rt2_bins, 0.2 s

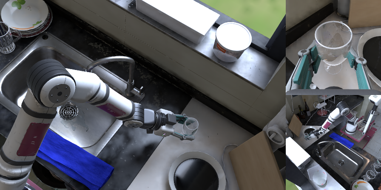R 916 -318 257, 52 -67 -53, -80 -60 -1, 52. Camera 361 -397 1438, 43 22 -88, 57 -82 7

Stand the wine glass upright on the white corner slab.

0 129 128 127 128 128 128 171
